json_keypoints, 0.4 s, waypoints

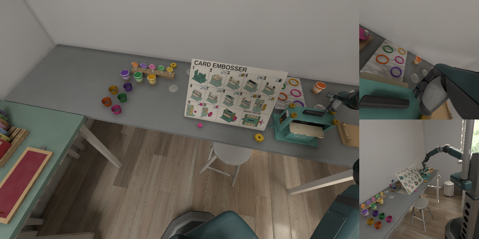R 750 336 1010, 0 0 -100, 91 42 0, 0, tips 21 44 80, 17 48 124, 6 44 75. Base. Head 64 58. Camera -30 235 1618, 23 48 -85, 90 -43 0
{"arm": {"points": [750.4, 335.8, 1130.4, 741.2, 331.5, 1010.4, 759.3, 339.9, 1010.4], "thumb": [21.3, 44.4, 80.1], "index": [17.3, 47.6, 124.5], "middle": [5.8, 44.0, 74.7]}, "base": [0.0, 0.0, 0.000], "head": [1.122, 1.013]}

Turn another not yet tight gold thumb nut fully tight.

{"arm": {"points": [756.9, 326.1, 1130.4, 747.6, 321.8, 1010.4, 765.8, 330.1, 1010.4], "thumb": [21.3, 44.5, 80.0], "index": [17.3, 47.8, 125.0], "middle": [5.8, 44.0, 74.6]}, "base": [-0.1, 0.0, 0.001], "head": [1.120, 1.013]}
